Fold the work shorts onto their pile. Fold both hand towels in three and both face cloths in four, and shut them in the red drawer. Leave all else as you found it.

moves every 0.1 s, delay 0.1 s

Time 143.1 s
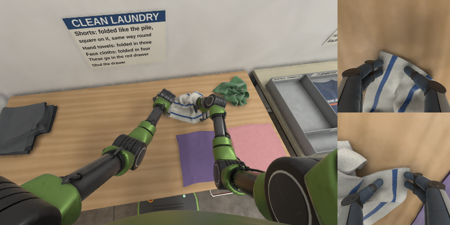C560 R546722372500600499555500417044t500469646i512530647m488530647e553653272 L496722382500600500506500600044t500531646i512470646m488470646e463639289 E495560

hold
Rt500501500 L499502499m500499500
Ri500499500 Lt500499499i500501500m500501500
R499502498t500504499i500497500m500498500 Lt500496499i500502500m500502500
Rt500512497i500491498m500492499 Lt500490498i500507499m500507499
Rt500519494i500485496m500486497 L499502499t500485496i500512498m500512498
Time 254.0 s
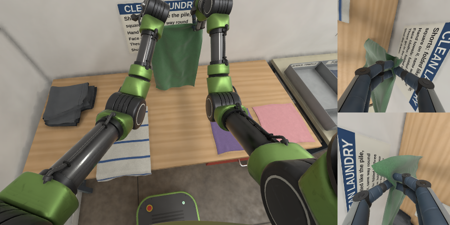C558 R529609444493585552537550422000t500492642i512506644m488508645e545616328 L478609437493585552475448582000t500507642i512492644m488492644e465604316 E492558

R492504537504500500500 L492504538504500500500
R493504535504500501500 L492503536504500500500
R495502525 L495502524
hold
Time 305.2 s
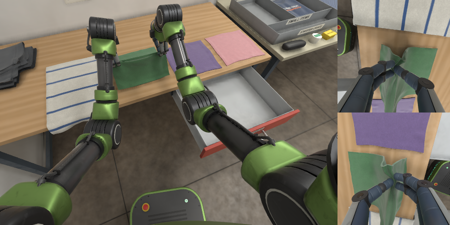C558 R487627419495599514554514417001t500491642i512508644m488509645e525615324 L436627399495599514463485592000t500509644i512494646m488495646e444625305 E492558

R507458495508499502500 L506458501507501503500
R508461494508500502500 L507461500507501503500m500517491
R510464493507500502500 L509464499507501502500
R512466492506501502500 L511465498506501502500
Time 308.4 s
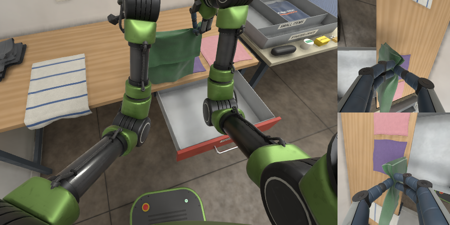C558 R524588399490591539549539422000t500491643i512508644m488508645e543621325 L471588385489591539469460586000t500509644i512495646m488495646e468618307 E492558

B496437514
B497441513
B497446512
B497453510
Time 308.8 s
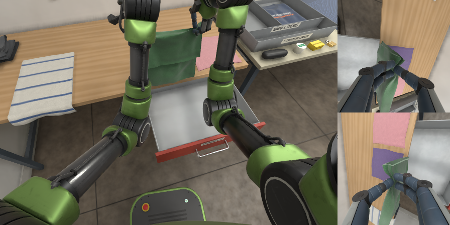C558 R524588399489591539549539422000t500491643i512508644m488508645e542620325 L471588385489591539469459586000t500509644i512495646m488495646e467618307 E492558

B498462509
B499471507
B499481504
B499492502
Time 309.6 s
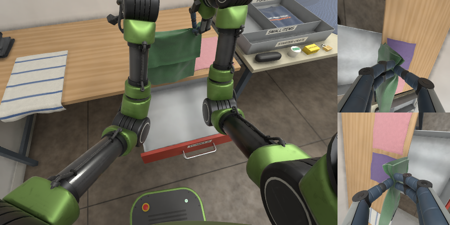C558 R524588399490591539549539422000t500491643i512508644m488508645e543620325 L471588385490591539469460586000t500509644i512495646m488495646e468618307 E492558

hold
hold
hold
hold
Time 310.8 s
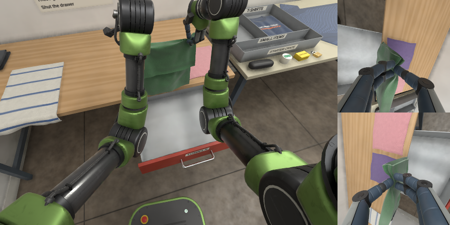C555 R518589399488591539552539424000t500491643i512508644m488508645e540621325 L466589383488591539467460585000t500509644i512495646m488495646e465619305 E490555

hold
hold
hold
hold
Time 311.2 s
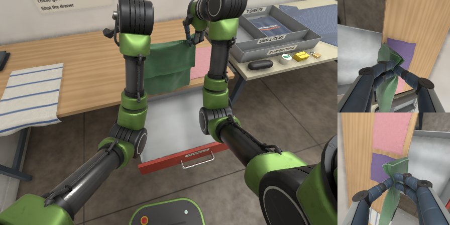C555 R518589399488591539552539424000t500491643i512508644m488508645e540621325 L466589383488591539466460585000t500509644i512495646m488495646e465619305 E490555

hold
hold
hold
hold
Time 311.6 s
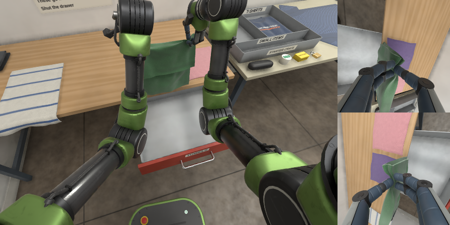C555 R518589399488591539552539424000t500491643i512508644m488508645e540621325 L466589383488591539466460585000t500509644i512495646m488495646e465619305 E490555

hold
hold
hold
R503513495498500499500 L503512495498500499500
R506528492496500498500 L505527492496500499500
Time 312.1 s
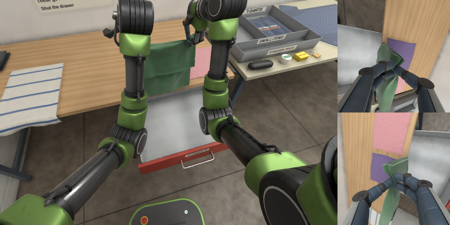C555 R518589399488591539552539424000t500491643i512508644m488508645e540622325 L466589383488591539466460585000t500509644i512495646m488495646e465620304 E490555

R507547490493500498500 L506546490493500498500
R505558491491500497500 L504559490491500497500
R503564492490500497500 L502565492491500497500
R501565492491500497500 L501565492491500497500
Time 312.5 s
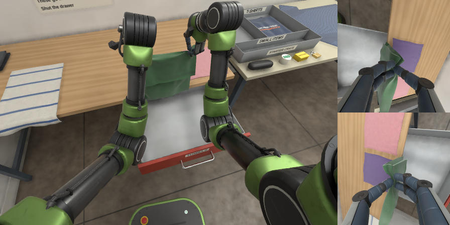C555 R521605396491594531553531421000t500491642i512508645m488508645e541631317 L468605380490595531466467588000t500509644i512495646m488495646e463628298 E490555

R502560488492500497500 L503559488492500497500
R505552481494500498500 L505552480493500498500
R509542467495500499500 L509543467495500499500
R514535453496500499500 L514536453496500501500
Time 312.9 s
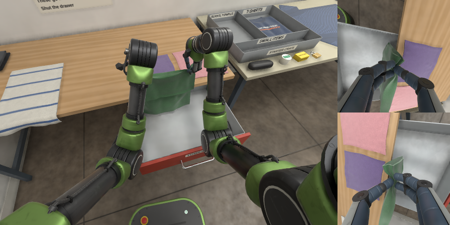C555 R522625392494597523553523419000t500491642i512508645m488509645e543640306 L470624376493597522465477591000t500509644i512495646m488495646e461637288 E490555

R518531439497500499500 L518531440496500501500
R520530430497500499500 L520530431496499502500
R521532427497500499500 L521532427496499502500
R521534428496500499500 L521535427495499502500
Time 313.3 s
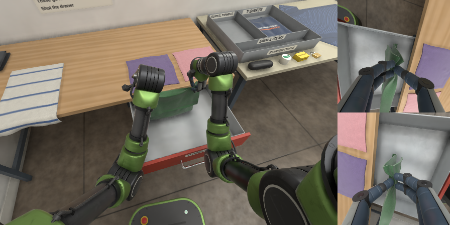C555 R528636372494598520553520418000t500491642i512508645m488509645e547651287 L476636356492598519465480591000t500509644i512495646m488495646e461647272 E490555

R519537433496500499500 L519538433495500502500
R517539441496500499500 L517539441495500502500
R513538453496500499500t500518491 L513539453496500501500
R510535465497500499500 L510535465496499500500
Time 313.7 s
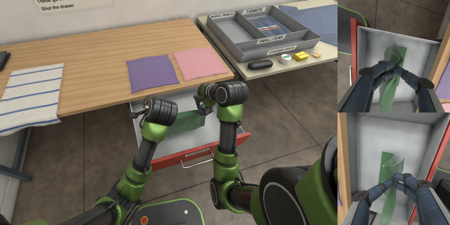C555 R534648351495599516554516417000t500491642i512508645m488509645e550657264 L482648335489598514465483592000t500509644i512495646m488495646e457654256 E490555

R505524479 L505524479
R502513489498500499500 L502512490
Ri500485493
L500501499
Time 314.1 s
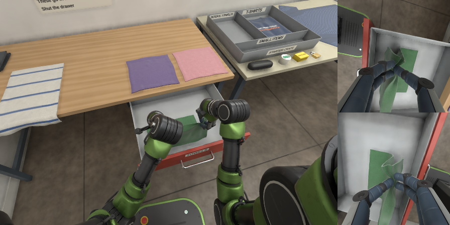C555 R536656344496599514554514417000t500492642i512509645m488509645e550658255 L484656328489599511464486592000t500509644i512495646m488495646e455655251 E490555

hold
hold
hold
hold
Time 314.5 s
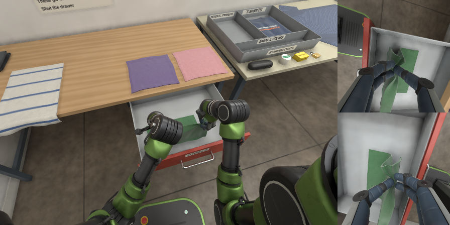C555 R536656344496599513554513417000t500492642i512509645m488509645e550658255 L484656328489599511464486592000t500509644i512495646m488495646e455655251 E490555

R499499499
hold
hold
hold
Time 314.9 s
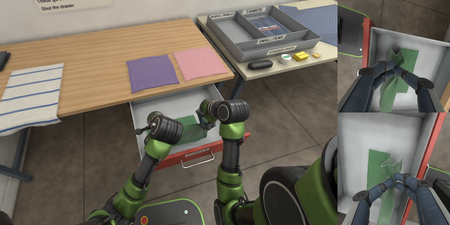C555 R536656344496599513554513417000t500492642i512509645m488509645e550658255 L484656328489599511464486592000t500509644i512495646m488495646e455655251 E490555

hold
hold
hold
hold
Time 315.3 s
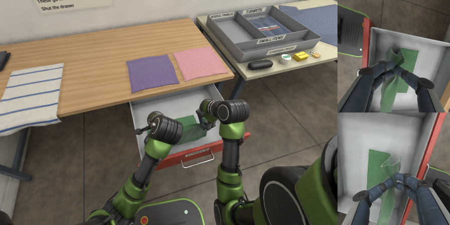C555 R536656344496599513554513417000t500492642i512509645m488509645e550658255 L484656328489599511464486592000t500509644i512495646m488495646e455655251 E490555

hold
hold
hold
hold
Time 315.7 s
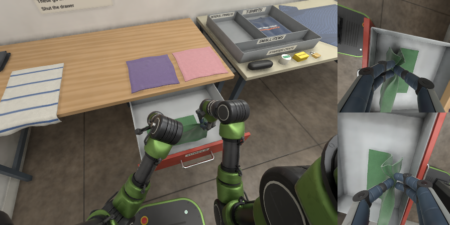C555 R536656344496599513554513417000t500492642i512509645m488509645e550658255 L484656328489599511464486592000t500509644i512495646m488495646e455655251 E490555

hold
hold
hold
hold
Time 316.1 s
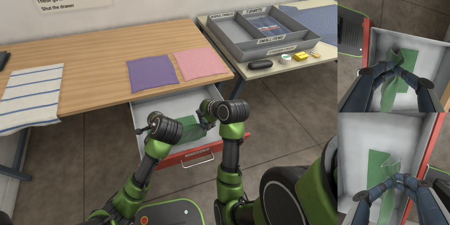C555 R536656344496599513554513417000t500492642i512509645m488509645e550658255 L484656328489599511464486592000t500509644i512495646m488495646e455655251 E490555

hold
hold
hold
hold
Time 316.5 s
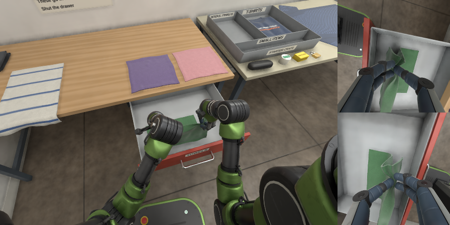C555 R536656344496599513554513417000t500492642i512509645m488509645e550658255 L484656328489599511464486592000t500509644i512495646m488495646e455655251 E490555

hold
hold
R500509502500499500500 L500509501
R501518505 L500518504499500501500
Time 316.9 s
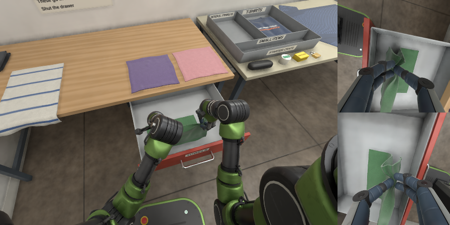C555 R536657344496599513554513417000t500492642i512509645m488509645e550658255 L484657328489599511464486592000t500509644i512495646m488495646e455655250 E490555

R500524510499499500500 L499524509498500502500
R497524515498500499500 L497525514497500502500
R494524520498500499500 L494524519497500501500
R493524523498500499500 L493524523497500501500
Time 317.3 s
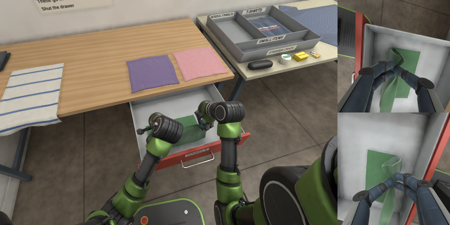C555 R536665349497599511554511417000t500492642i512509645m488509645e550658255 L483665333487599508465488593000t500509643i512495646m488495646e454655251 E490555

R492523524498500499500 L492523525497500500500
R492523524497500499500 L492523525497500500500
R492523525497500499500 L492523524497500499500
R492523524496500499500 L492524524496500500500
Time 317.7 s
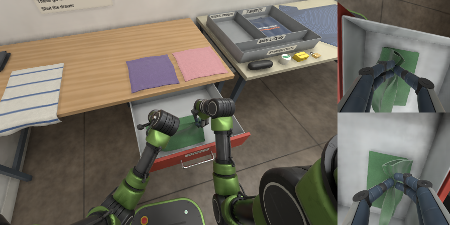C555 R533674357498600507554507416000t500492642i512509645m488509645e550657261 L481673341487599504465492593000t500509643i512495646m488495646e454654255 E490555

R492523523496500499500 L493524523496500500500
R492523522496500499500 L493523523495500499500
R493524522495500498500 L493524521495500499500
R493524521494500498500 L493524521494500499500
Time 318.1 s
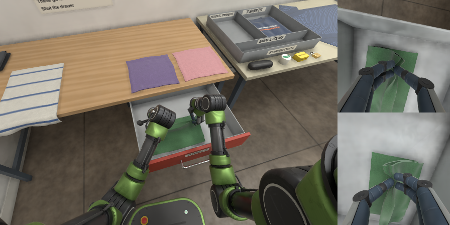C555 R531682365499600502554502416000t500492642i512509645m488509645e549656269 L479682349488599497464498593000t500509643i512495646m488495646e455653260 E490555

R493524520494500498500 L493524519494500499500
R493523519494500498500m500484492 L494523519493500499500
R494521517494500498500 L494522517494500499500
R495520515494500498500 L495520516494500498500
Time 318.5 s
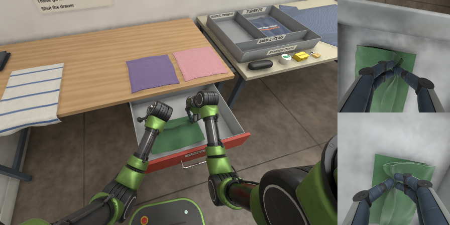C555 R529690371502600494554494416000t500492642i512509645m488509645e547654277 L477690355488599489464506593000t500508643i512495646m488495646e456650267 E490555

R496519513494500498500 L495519514495500498500
R496517512495500498500 L495517512495500498500
R496515510495500498500 L497515510495500498500
R497512508495500498500 L497512507495500498500
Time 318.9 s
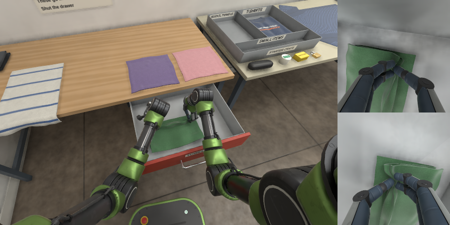C555 R527696376504599487554487417000t500492642i512509645m488509645e546652284 L475696360490598483465513593000t500508643i512495646m488495646e456648272 E490555

R498507505 L498508504
hold
hold
hold
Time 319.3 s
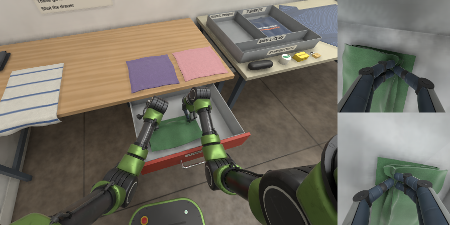C555 R527698377505599484554484417000t500492642i512509645m488509645e545651287 L475698361492598480465516592000t500508643i512495646m488495646e457647275 E490555

Ri500485493 Lt500480489i500517490
Rt500509495i500493496m500492496 L500500500t500489494i500508494m500508495
R499498499t500492501i500507500m500507500 L500499500t500507500i500491499m500491500
Rt500480503i500517501m500517501 L500498499t500519503i500480501m500479501
R500497499t500478503i500519502m500519501 Lt500522503i500478501m500478501
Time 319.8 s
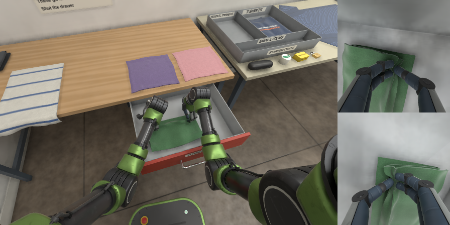C555 R527698377505599484554484417014t500484643i512515645m488516646e545651286 L475698361492598480465516592011t500515644i512487646m488487646e457647275 E490555

R500497499t500483502m500513501 L500497499t500519502i500484501m500480501
R500496499t500494501i500506501 L499497499t500507500i500493500m500492500
Rm500501500 L499497499t500501500m500499500
Rt500502500 L499497499t500498500
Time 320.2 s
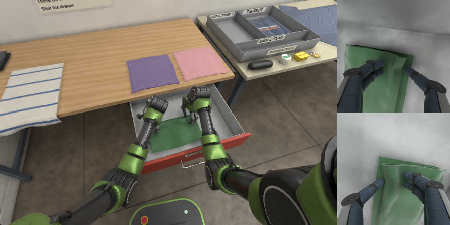C555 R527697377505599484554484417042t500469646i512528647m488528646e545651286 L475697361492598480465516592043t500531645i512472647m488470646e457647274 E490555

L500498499m500502500
Rt500501500
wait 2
R499490500t500498500i500502500m500502500 L500491500t500502500i500499500m500498500
R499481500 L500482501
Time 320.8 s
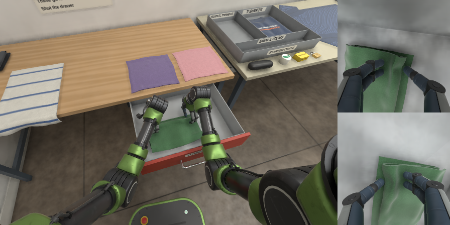C555 R527697377505599484554484417040t500471646i512528647m488528646e545651286 L475697361492598480465516592041t500529645i512471647m488472646e457647275 E490555

R499472502 L500473502i500499500
R499467502 L500467503i500499500
R499461504503500501500 L499461503503500499500
R498454505506500502500 L497455505506500499500
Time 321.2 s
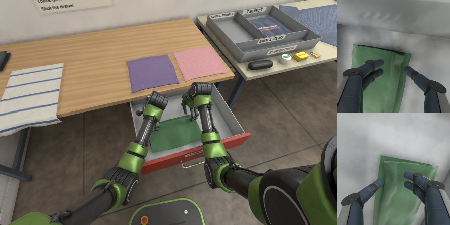C555 R527688378505599484554484417044t500469646i512530647m488530646e545650289 L475688362492598480465516592044t500531645i512470647m488470646e457646276 E490555

R498448508509500503500 L495448508510500498500
R497443511510500503500 L494444511511499498500
R496444515510500503500 L493444515511499498500
R494448518509501503500 L491448518510500498500
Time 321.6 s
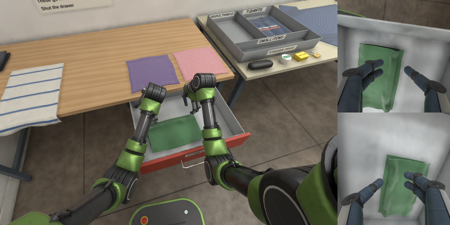C555 R526671381502600494554494416044t500469646i512530647m488530646e545649292 L474671365494599491465506593044t500531645i512470647m488470646e457645278 E490555

R493454523507503503500 L490454524509501499500
R491458528506504502500 L488459529507502499500
R488463535505505501500 L487463536506502499500
R486466541504505501500 L485467542505503499500
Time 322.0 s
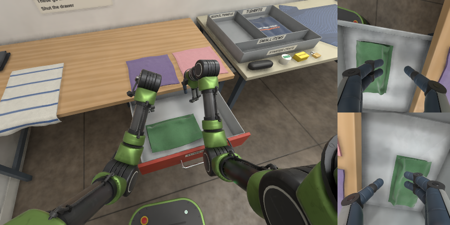C555 R524656390499600503552503414044t500469646i512530647m488530646e543644301 L471656374496600501466498594044t500531645i512470647m488470646e457640285 E490555

R484470547504505502500 L483470549506503499500
R484474548504505502500 L482475550505503499500
R488482535504504501500 L487482536504502499500
R493490518 L492490519
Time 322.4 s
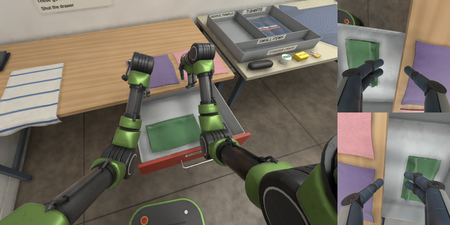C555 R519646405497600507547507412044t500469646i512530647m488530646e540634313 L465647390497600506469493595044t500531645i512470647m488470646e456632296 E490555

R498496505
hold
R500499499
hold
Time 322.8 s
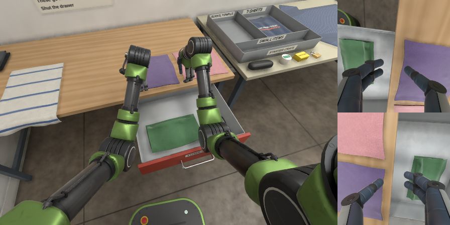C555 R518645408497600508545509411044t500469646i512530647m488530646e540634314 L464645393497600508469492595044t500531645i512470647m488470646e455631297 E490555

hold
hold
L500500499
hold
hold
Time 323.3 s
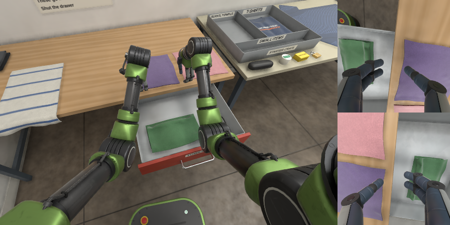C555 R518645408497600508545509411044t500469646i512530647m488530646e540634314 L464645393497600508469492595044t500531645i512470647m488470646e455631297 E490555

L499500499
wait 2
B500501500
B500506500
B500512500
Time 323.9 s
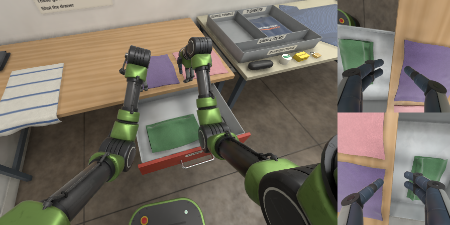C555 R517645408497600508545509411044t500469646i512530647m488530646e539634313 L464645393497600508469492595044t500531645i512470647m488470646e454631297 E490555

B500519500
B500525500
B499531500
B499537500
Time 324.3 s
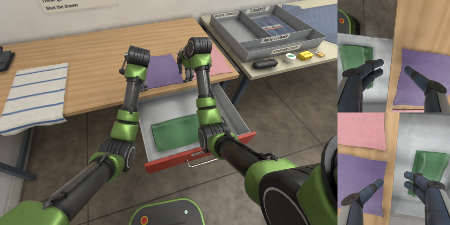C555 R517645408497600508545509411044t500469646i512530647m488530646e539634313 L464646393497600508469492595044t500531645i512470647m488470646e455631296 E490555

B500543501
B500548501
B499552500
B499556500
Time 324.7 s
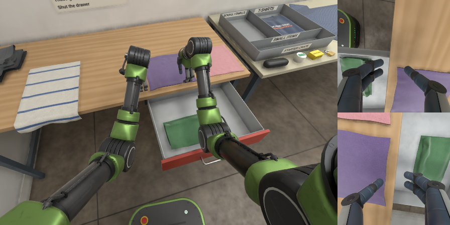C555 R517645408497600508545509411044t500469646i512530647m488530646e539634313 L464646393497600508469492595044t500531645i512470647m488470646e455631296 E490555

B500561501
B500564501
B499567500
L499499499 B499569500
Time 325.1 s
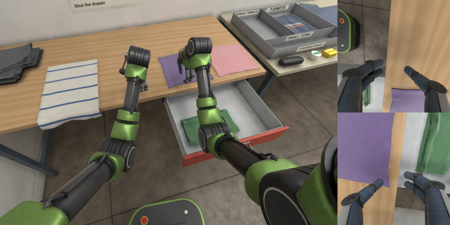C555 R517645408497600508545509411044t500469646i512530647m488530646e539634313 L464646393497600508469492595044t500531645i512470647m488470646e455631296 E490555

B499571501
B499573501
B499574501
B500574501
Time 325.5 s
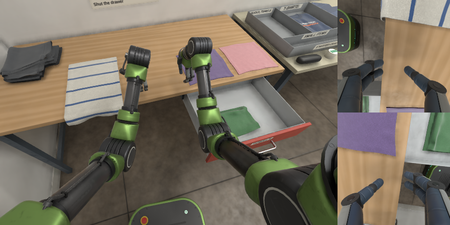C555 R518645408497600508545509411044t500469646i512530647m488530646e540634314 L464645393497600508469492595044t500531645i512470647m488470646e455631297 E490555

B500573501
B499572500
B499570500
B499568501
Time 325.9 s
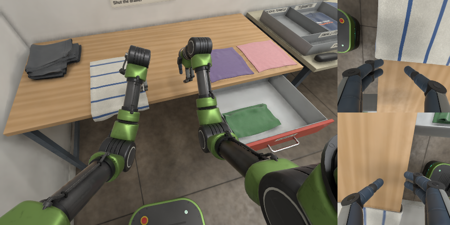C555 R518645408498600508545509411044t500469646i512530647m488530646e540634313 L464645393497600508469492595044t500531645i512470647m488470646e456631297 E490555

B499565501
B499562500
B500559500
B500555501
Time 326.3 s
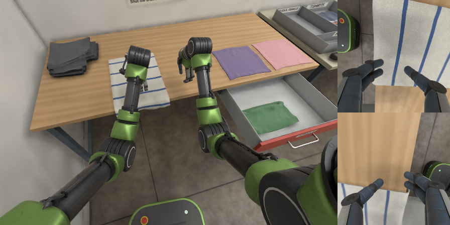C555 R518645408498600508545509411044t500469646i512530647m488530646e540634314 L464645393497600508469492595044t500531645i512470647m488470646e456631297 E490555

B500550501
B499545500
B499540500
B500534500
